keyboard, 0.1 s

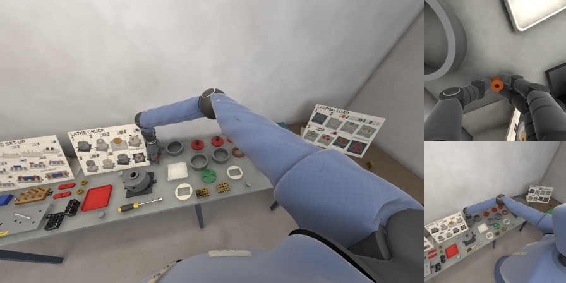R -400 828 627, -9 100 3, -31 0 -95, 14, tips 0 -19 176, 15 18 178, -15 18 178. Base. Head -12 46. Camera 849, 0 72 69, 100 0 0

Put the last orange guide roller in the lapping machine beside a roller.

> x14
